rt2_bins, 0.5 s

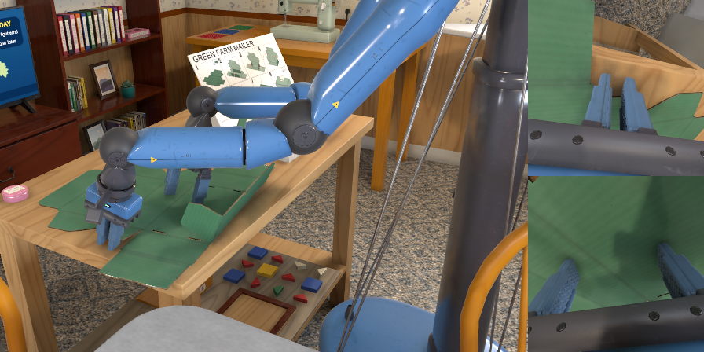R 579 53 779, 22 24 -94, -75 66 0, 94. L 685 257 784, 28 -16 -95, 91 -26 31, 16. Base. Camera 304 1138 1343, 7 -90 -42, -100 -8 -1

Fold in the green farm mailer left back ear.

0 128 128 128 128 128 128 0 124 115 151 78 145 133 213 128 128 128
